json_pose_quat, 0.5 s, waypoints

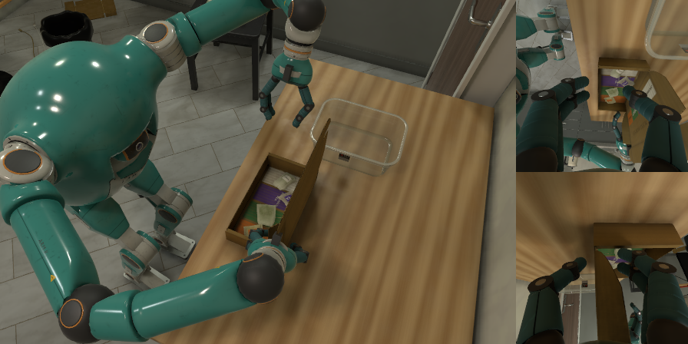R 595 -72 66, -13 62 -78, -98 -18 2, 44, tips 0 -31 145, 12 30 146, -12 30 146. L 469 182 154, -1 -36 -93, 100 6 -3, 48, tips 0 39 145, 12 -26 147, -12 -26 147. Base. Camera 717 -402 818, -27 51 -82, 88 47 1
{"right": {"position": [0.595, -0.072, 0.066], "rotation": [0.206, -0.721, 0.607, 0.263], "gripper": 0.044, "thumb": [0.000, -0.031, 0.145], "index": [0.012, 0.030, 0.146], "middle": [-0.012, 0.030, 0.146]}, "left": {"position": [0.469, 0.182, 0.154], "rotation": [0.120, 0.672, 0.718, -0.135], "gripper": 0.048, "thumb": [0.000, 0.039, 0.145], "index": [0.012, -0.026, 0.147], "middle": [-0.012, -0.026, 0.147]}, "base": [0.000, 0.000, 0.000]}

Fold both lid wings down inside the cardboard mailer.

{"right": {"position": [0.595, -0.073, 0.060], "rotation": [0.205, -0.722, 0.606, 0.262], "gripper": 0.048, "index": [0.012, 0.038, 0.148]}, "left": {"position": [0.495, 0.229, 0.175], "rotation": [0.188, 0.660, 0.706, -0.176], "gripper": 0.026, "thumb": [0.000, 0.024, 0.145], "index": [0.012, -0.016, 0.146], "middle": [-0.012, -0.016, 0.146]}}
